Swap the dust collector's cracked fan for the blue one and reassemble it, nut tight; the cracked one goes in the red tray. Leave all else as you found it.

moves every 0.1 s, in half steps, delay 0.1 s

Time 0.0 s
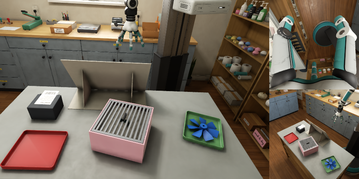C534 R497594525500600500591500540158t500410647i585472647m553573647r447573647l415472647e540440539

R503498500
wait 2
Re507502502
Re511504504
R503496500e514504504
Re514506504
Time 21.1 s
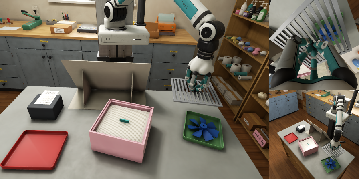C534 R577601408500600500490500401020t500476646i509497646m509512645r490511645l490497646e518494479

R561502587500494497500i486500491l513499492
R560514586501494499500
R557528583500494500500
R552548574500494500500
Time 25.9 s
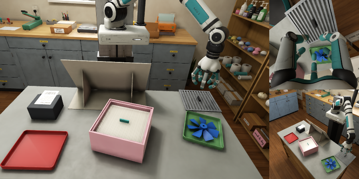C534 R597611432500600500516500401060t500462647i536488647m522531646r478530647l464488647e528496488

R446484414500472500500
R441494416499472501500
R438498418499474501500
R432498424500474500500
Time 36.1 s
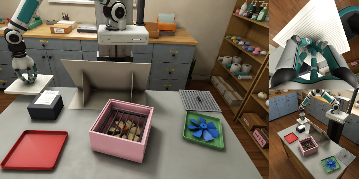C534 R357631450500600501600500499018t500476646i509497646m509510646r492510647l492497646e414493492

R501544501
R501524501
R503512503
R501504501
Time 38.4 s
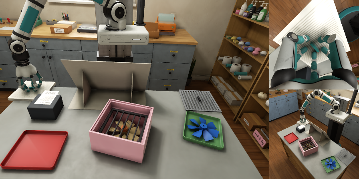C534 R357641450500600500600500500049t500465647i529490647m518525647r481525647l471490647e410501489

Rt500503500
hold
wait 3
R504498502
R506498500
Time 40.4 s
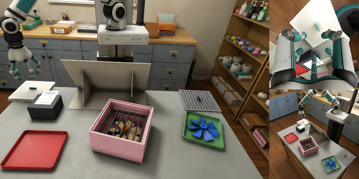C534 R362612441500600500600500498077t500454647i544486647m527537647r473537647l456486647e423485492

R552482414499504499500
R555494414500504500500
R564498419500504500500
R571498424499504499500
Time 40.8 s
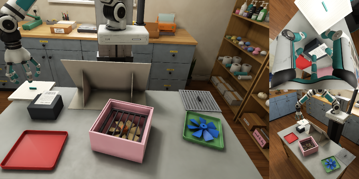C534 R373608422500600500600500495077t500454647i544486647m528537647r473537647l456486647e428487485

R579498433499504499500
R583498440500504500500
R590496447499504501500
R593496455497504500500
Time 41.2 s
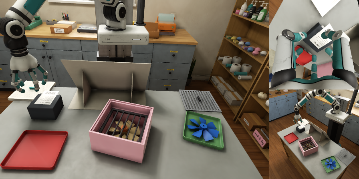C534 R390608406500600501600500492077t500454647i544486647m528537647r473537647l456486647e436488477

R596496461499504499500
R598498466500504500500
R600498471500504500500
R599498474499504499500
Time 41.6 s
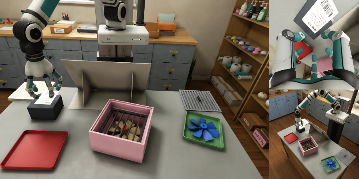C534 R411607396500600500599500488077t500454647i544486647m528537647r473537647l456486647e445487473

R599498474499504499500
R601498472499504499500
R601498472500504500500
R599498474500504500500
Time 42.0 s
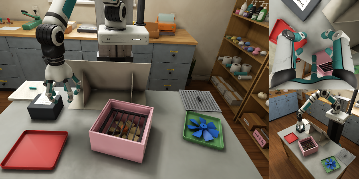C534 R433607390500600500599500485077t500454647i544486647m528537647r473537647l456486647e455486471

R599498474499504499500
R599498474500504497500
R599498474501504499500
R600498471500504500500
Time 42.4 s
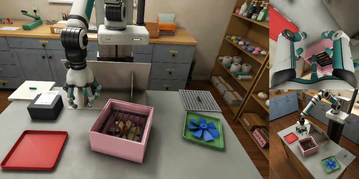C534 R455607383500600500598500482077t500454647i544486647m528537647r473537647l456486647e465488468

R600498471499506499500
R599498474
R598502475499504499500
R595512475
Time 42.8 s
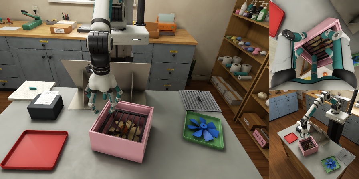C534 R478607377500600500598500479077t500454647i544486647m528537647r473537647l456486647e474492464

R579532478499504499500
R559550482
R530556492
R507548499499502499500
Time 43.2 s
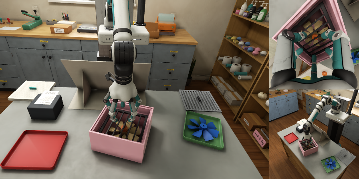C534 R496614371500600500597500476077t500454647i544486647m528537647r473537647l456486647e483500459

R497532503
R497516503
R499504501500500500500
hold
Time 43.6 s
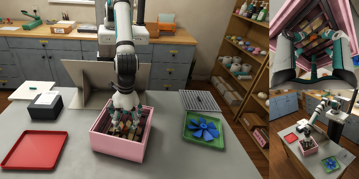C534 R497622371500600500597500475077t500454647i544486647m528537647r473537647l456486647e484505456

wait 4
R497498503
R494498502
hold
hold
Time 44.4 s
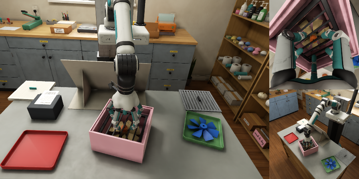C534 R497622371500600500597500475077t500454647i544486647m528537647r473537647l456486647e483505456

hold
R497504503
R497512503
R496520501
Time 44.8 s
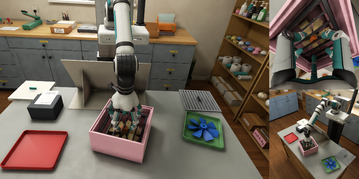C534 R496623371500600500597500475077t500454647i544486647m528537647r473537647l456486647e483505456

R496522501
R497518500
R499512501
R499508501
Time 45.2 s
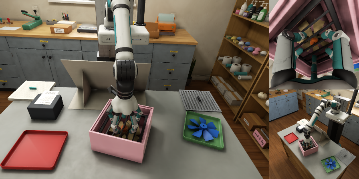C534 R496628371500600500597500475077t500454647i544486647m528537647r473537647l456486647e483508455

R498506504
hold
R497500503
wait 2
Rt500501501i498501500m498498500r501498500l503501500
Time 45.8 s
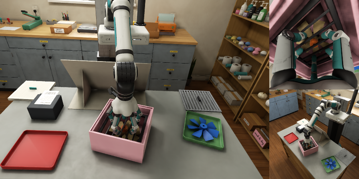C534 R496629371500600500597500475076t500455646i544486647m528537647r473537647l456486647e484509454

Rt500505501i495502500m496496500r503495500l506502500
Rt500505500i495502500
Rt500506500i495502500m499499500r501499500l506502500
Rt500503499i498501499m498497499r502497499l503501499
Rt500504498i495502498m496494498r505494498l506502498
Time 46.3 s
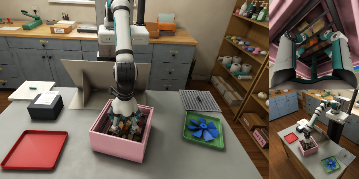C534 R496629371500600500597500475069t500460647i539488647m525535647r474535647l461488647e484509454

Ri495501498m496493498r505493498
hold
Ri498501499l501501499
Ri500501500
hold
R497496503i501502500r503494498
R497490503
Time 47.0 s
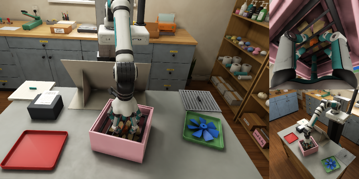C534 R496629371500600500597500475067t500461646i535488645m524534647r475534647l466488645e483509454

R497480503
R497470503
R497458503
R497434500
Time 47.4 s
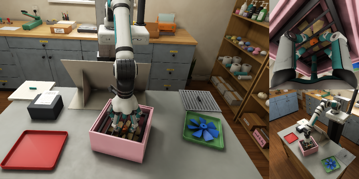C534 R496626371500600500597500475066t500461646i535488645m524534647r475534646l466488645e483507455

R504418502
R529420509
R557434519i500502500l500503500
R582458526500498500500
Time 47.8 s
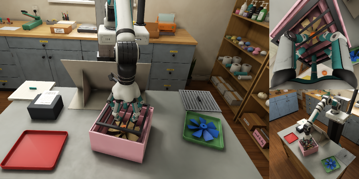C534 R499611372500600500597500475066t500460646i535488645m524534647r475534646l466488645e484499460

R595480528500496500500
R600492529501496499500
R600496529500496497500
R599498530500494497500
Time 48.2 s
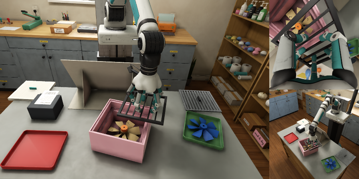C534 R519605377500600500597500477066t500460646i535488645m524534647r475534646l465488645e493495464

R599498530499494499500
R599496530499494499500
R599496533501494499500
R595498541501494499500
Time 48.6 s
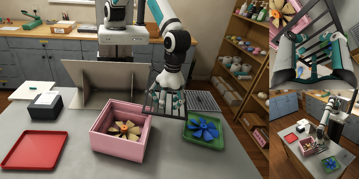C534 R539605382501600499598499481066t500460646i535488645m524534647r475534646l465488645e502497467

R589498549500494497500
R577496566500494497500
R565496579499494499500
R544496592499494499500
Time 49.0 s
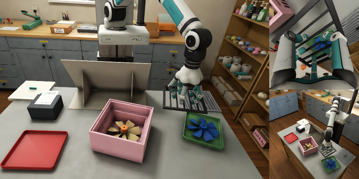C534 R562605394502600500599499486066t500460646i535488645m524534647r475534646l465488645e511497472

R522496601500494497500
R502496605500494497500m497494498r502494499l500503500
R488502604501494499500
R481514602501494499500
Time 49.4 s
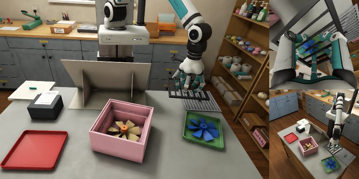C534 R568605415503600499599497490066t500460646i535488645m524534646r475534646l465488645e513486483

R480530598501494499500
R482550585501494499500
R486570571500494500500
R488586550500496500500
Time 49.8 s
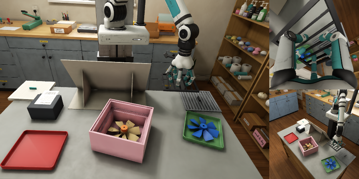C534 R565612436504600500600496495066t500460646i535488645m524534646r475534647l465488646e512480491

R491594535501496499500
R493594519
R495584510
R497564505
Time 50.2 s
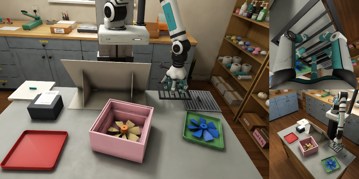C534 R563633444504600501600496498066t500460646i535488645m524534646r475534647l465488646e518487487

R498544504
R497526503
R499512501
hold
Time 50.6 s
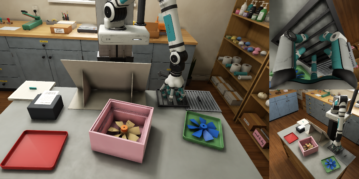C534 R563644445504600501600496498066t500460646i535488645m524534646r475534647l465488646e523495483

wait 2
Rt500502500m498495499r502495499
Rt500501500i500501500m499498500r501498500l500501500
Rt500499500i501500500m500501500r500501500l499500500
R496496501
Rt500499500i502500500m501501500r499501500l498500500
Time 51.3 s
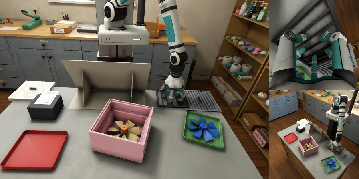C534 R563645445504600500600496498068t500459646i535488645m525535647r475535647l465488646e523495482

R499496501t500499500
Rt500497500i504499500m502502500r498502500l496499500
hold
hold
R499486501t500501500i500501501m499498500r502498500l500501501
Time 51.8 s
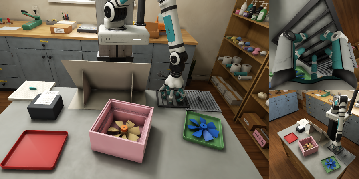C534 R563645445504600500600496498073t500457646i539487645m526537647r473537647l462487646e523495483

R499474501t500504500i498501501m497495500r503496500l503502501
R497452503i497501501r503496500
R496432501500502500500t500504500i496501500m497496500r503496500l503501500
R498414494500506500500t500500501i499500500m499499500r501498500
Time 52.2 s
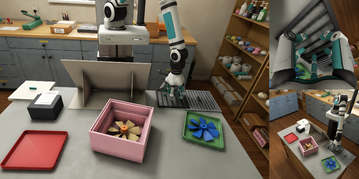C534 R563639445504600500600496498067t500459646i538487646m524534647r475534647l463488647e521491485

R497404487500512500500t500506498i491503497m495492497r506492497l509503497
R496402474501520501500t500501500i499501500m499499500r501499500l501500500
R495408459501526501500t500503499i496501499m497496499r503496499l504501499
R494428436501534501500t500508497i489504496m493490496r507490496l511503496
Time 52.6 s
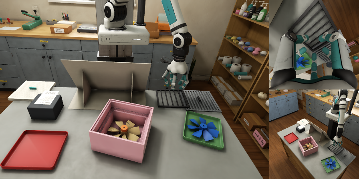C534 R563619441504600500599496488056t500464645i532489645m521528645r479529645l468490645e513480491

R492448419501538501500t500499500i500500501m500500501r500499500l499500500
R489470409501540501500t500498502i505499502m503503502r498503502l495498502
R482488404501542501500
R468498406500542500500
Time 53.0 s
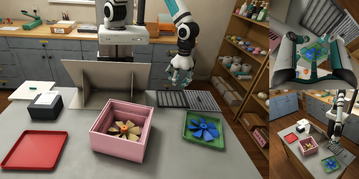C534 R562607424503600500592497461052t500464645i531490646m519527646r481526645l470490645e509481487

R453498411500540500500
R440496420500540500500m500501500r499501500l499500500
R429498429500542500500
R420498437500542500500
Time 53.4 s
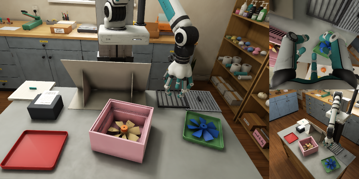C534 R552607404503600500576498435057t500463647i535489647m522529647r479529647l465488647e506488477

R414498442500540500500
R411498448499540501500
R408498453500542503500
R408498456501542501500
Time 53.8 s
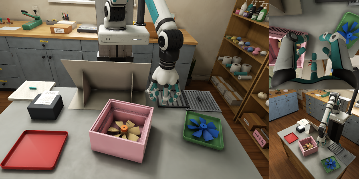C534 R534607391502600500551499414058t500463647i535489647m522530647r478530647l465488647e498490471

R408498456500540500500
R406500455499540501500
R406502455500540503500
R409510455500542503500
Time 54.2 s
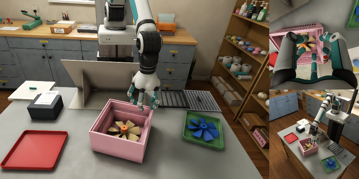C534 R514607381502600500522500402058t500463647i535489647m522530647r478530647l465488647e490493466

R416524459499542501500
R441550472500538500500
R470570487500534500500
R489568496499530501500
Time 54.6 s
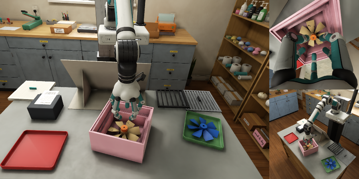C534 R497614372501600500491501400058t500463647i535489647m522530647r478530647l465488647e483500459

R496550501499524501500
R498530504499516501500
R498514504499508501500
hold
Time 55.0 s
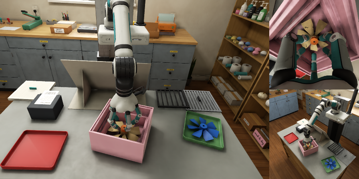C534 R496626371500600500473500404058t500463647i535489647m522530647r478530647l465488647e483506456

hold
R499498501
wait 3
R499506501t500505500i497501500m498497500r503497500l503501500
R499516501t500508500i493502500m496494500r505494500l507502500
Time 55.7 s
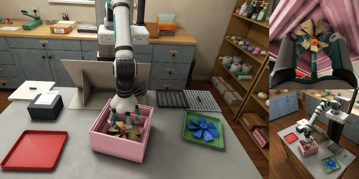C534 R496627371500600500472500404058t500463647i535489647m522530647r478530647l465488647e483507455

R499526501t500511500i490503500m494491500r506491500l509503500
R500528500t500511500i489503500m493490500r507490500l511504500
R499522501t500511500i489503500m493490500r507490500l511504500
R499510501t500506500i489503500m493491500l511504500
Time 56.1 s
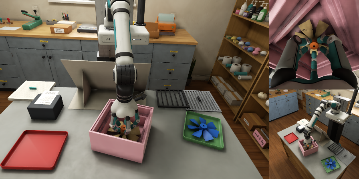C534 R496632371500600500472500404035t500476647i525492647m515521647r485521647l475492647e484510454

Rt500501499i494502499m496495499r504495499l505502499
Rt500502499i498501499m498498499
Rt500507497i495502497m496494496r504495497l506502497
Rt500511496i490503495m494491495r506491495l510503495
Rt500512495i487504493m492488493r508489493l513504493
hold
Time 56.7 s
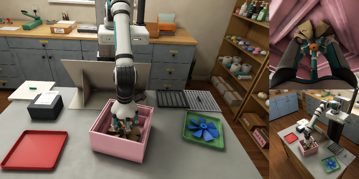C534 R496633371500600500472500404024t500479647i519494647m512516647r488516647l481494646e484511453

hold
Rm492489493
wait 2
R499498501500460500500i489503494r507490494l511503494
R499498501500418500500t500510495m493490493r507491494
R497498503500402500500i489501495m494489494r509492494l510504495
R497498503500402500500i489498495m498488495r512494494l508508495
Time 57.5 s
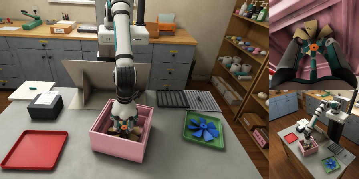C534 R496633371500600500501500400024t500479647i520497646m509517647r486514647l482491646e484511453

R497498503500402500500i487496495m499486495r513494494l509511495
R497498503500400500500t500510495i486496494m498486493r513493493l509511494
R499498501500400500500m494487492l510507494
R499498501500402500500m493488493r509491494l509505495
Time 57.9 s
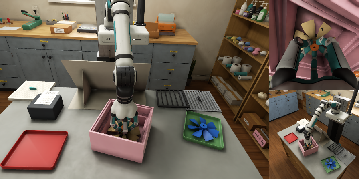C534 R496633371500600500576500434024t500480647i520494647m513516647r489516647l482495646e484511453

R497498503500402500500i486500493m492488493
R497498503500402500500t500511495i485501493m491487493r509490494l510505495
R497498503500402500500i484501493m491487492r509489493
R497498503500402500500m491486492
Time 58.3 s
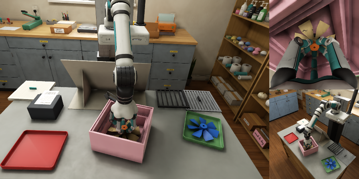C534 R496633371500600500600500503024t500480647i520494647m513516647r489516647l482495646e484511453

R497498503499402499500i485500493r509490493
R497498503499400499500t500510495m492487492
R497498503499400501500i486500494m493488493r509491494l509504495
R496498501499402501500t500509496i487500494r508492494l508504496
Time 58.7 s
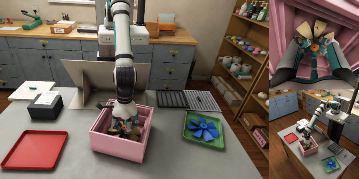C534 R496633371501600500571499571024t500480647i520494647m513516647r489516647l482494646e483511453

R496498501500402500500m493489494
R496498501500408500500i487499494
R496498501499444499500l507504496
R496498501499480499500t500508496i488499495m494489494r508493495
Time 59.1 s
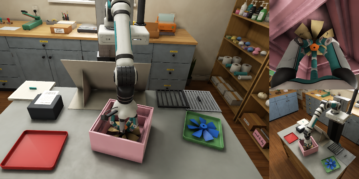C534 R496633371500600500510500600025t500480647i520494647m512517647r489516647l482494646e484511453

hold
hold
R494498500500502500500t500506497i491500496m495492496r506495496l506503497
R494498500500504500500t500502499i497500499m498497499r502498499l502501499
R496498501499508501500t500499500i501500500m501500500r500501500l499500500
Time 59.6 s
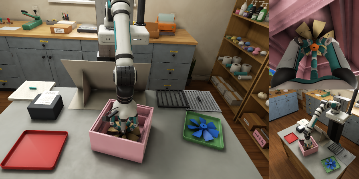C534 R496633371500600500506500600025t500480647i520494647m512517647r489516647l481494646e484511453

R496498501499518501500m501500500
R496500501500552500500t500499500i501499500m501500500r500500499
R497500500500586500500i501499500m501501500r500500499l500499500
R497498500500602500500t500497500i503499500m501503500r498502500l498498500
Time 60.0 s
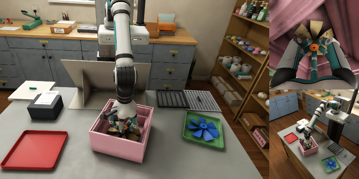C534 R496633371500600500525500597028t500478647i521494647m514517648r488518647l479495647e484511453

R499498501500604500500t500496500i504499500m502504499r497503500l497497499
R499498501500604500500i502499500r497502499
R499498501500604500500i501499500m501501500r498501500l498499500
R499498501500604500500t500500499
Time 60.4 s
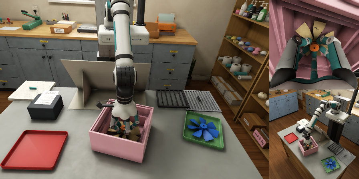C534 R496633371500600500586500551035t500474647i524493647m515521647r485521647l477492646e484511453

R499498501500604500500
R499496501500604500500m499500500
R497496503500604500500r501500500
R497498503500604500500
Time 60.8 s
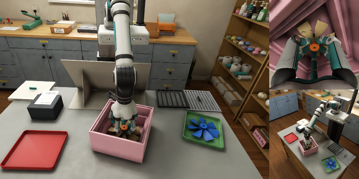C534 R496633371500600500597500474036t500474646i524492647m515521647r484521647l476492647e484511453

R499498501500604500500
R500498503500604500500
R500498503500604500500
R499498501499602499500
